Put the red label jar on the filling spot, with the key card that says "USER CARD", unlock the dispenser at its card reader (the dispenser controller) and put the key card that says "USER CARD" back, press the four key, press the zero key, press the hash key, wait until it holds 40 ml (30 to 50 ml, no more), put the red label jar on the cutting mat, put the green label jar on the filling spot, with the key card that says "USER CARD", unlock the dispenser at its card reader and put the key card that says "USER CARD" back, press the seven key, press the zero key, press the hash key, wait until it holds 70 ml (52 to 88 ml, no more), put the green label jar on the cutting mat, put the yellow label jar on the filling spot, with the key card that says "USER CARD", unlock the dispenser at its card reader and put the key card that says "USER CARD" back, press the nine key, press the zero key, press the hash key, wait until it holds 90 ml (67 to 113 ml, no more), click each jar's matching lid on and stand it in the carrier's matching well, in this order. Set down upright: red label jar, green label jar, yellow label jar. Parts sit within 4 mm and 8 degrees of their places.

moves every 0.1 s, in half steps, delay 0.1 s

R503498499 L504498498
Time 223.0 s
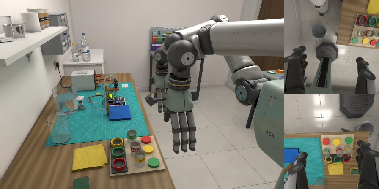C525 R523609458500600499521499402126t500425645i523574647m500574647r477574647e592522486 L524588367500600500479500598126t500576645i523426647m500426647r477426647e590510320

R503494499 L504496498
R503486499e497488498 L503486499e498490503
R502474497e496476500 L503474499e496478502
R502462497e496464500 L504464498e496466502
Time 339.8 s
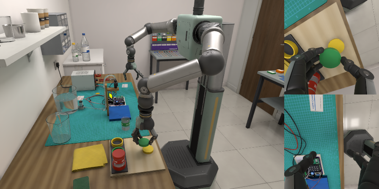C525 R479644636500600500599500516080t500450645i523602629m500548646r477602630e519547692 L504658446500600500593500463051t500531643i523472646m500463647r477471646e568551429

L458466589500502500500
L456472592500504500500e430504533
L455482594501504498500e427502539
L454492596501504498500
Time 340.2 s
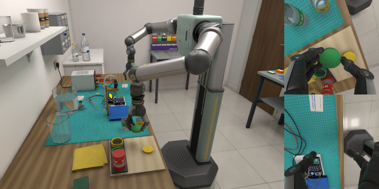C525 R479644636500600500599500516080t500450645i523602629m500548646r477602630e519547692 L493651468500600500592500460051t500531643i523472646m500463647r477471646e552552436

L456498597e424506551
L453498598502504501500e424496555
L457496591e429498558
L463496580e439502557
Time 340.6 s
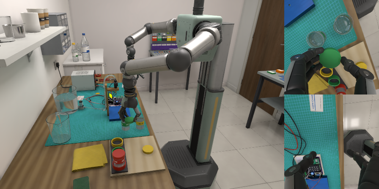C525 R479644636500600500599500516080t500450645i523602629m500548646r477602630e519547692 L483651485500600500591500458051t500531643i523472646m500463647r477471646e540553444

L473498563500502500500e451496548
L481498540e467492534
L491498520e478494522
Le490496510
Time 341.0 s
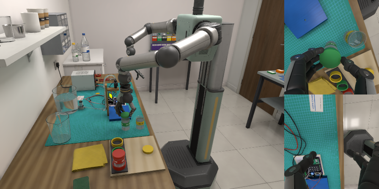C525 R479644636500600500599500516080t500450645i523602629m500548646r477602630e519547692 L477651497500600500590500457051t500531643i523472646m500463647r477471646e530552454

hold
hold
hold
hold
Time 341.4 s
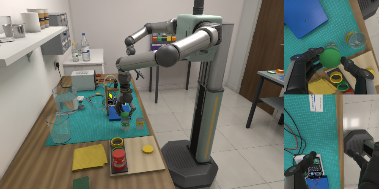C525 R479644636500600500599500516080t500450645i523602629m500548646r477602630e519547693 L477651497500600500590500457051t500531643i523472646m500463647r477471646e529551454

hold
L502500497
hold
hold
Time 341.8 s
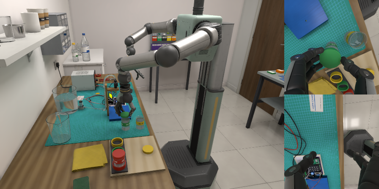C525 R479644636500600500599500516080t500450645i523602629m500548646r477602630e519547693 L477651497500600500590500457051t500531643i523472646m500463647r477471646e529551454

hold
L504506498501500503500
L506516497
L506520497501500503500
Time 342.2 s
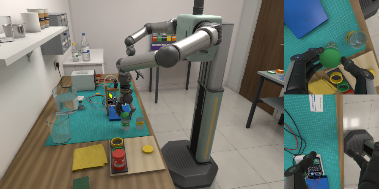C525 R479644636500600500599500516080t500450645i523602629m500548646r477602630e519547693 L477652497499600500590501457051t500531643i523472646m500463647r477471646e529551454

L505520499501500503500
L504520498
L503518499
L502516501
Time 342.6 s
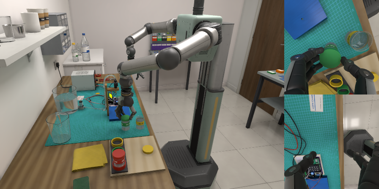C525 R479644636500600500599500516080t500450645i523602629m500548646r477602630e519547692 L478657497498600501590502457051t500531643i523472646m500463647r477471646e530554453

L503516499
L503518499
L503522499
L503526499
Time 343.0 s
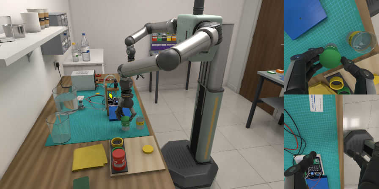C525 R479644636500600500599500516080t500450645i523602629m500548646r477602630e519547692 L478659497498600501590502457051t500531643i523472645m500463647r477471646e530555454

L503528499t500457479m500532492
L504530498501500498500
L504528498
L504520498
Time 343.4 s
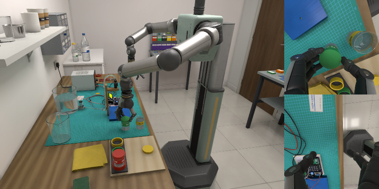C525 R479644636500600500599500516080t500450645i523602629m500548646r477602630e518547692 L478659497497600501590503457051t500531643i523472645m500463646r477471645e530556454

L504510498
L504494500
L504480500
L503472499
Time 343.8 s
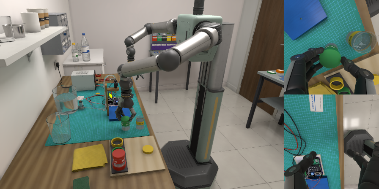C525 R479644636500600500599500516080t500450645i523602629m500548646r477602630e519547692 L478659497498600501590502457051t500531643i523472646m500462647r477471646e530556454

L503470499
L505482499
hold
L502498501
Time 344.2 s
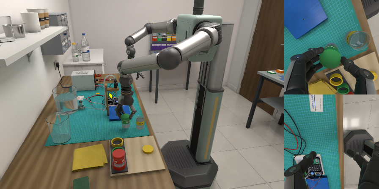C525 R479644636500600500599500516080t500450645i523602629m500548646r477602630e519547693 L478654497498600501590502457051t500531643i523472646m500462647r477471646e531554453

hold
hold
hold
L502488497
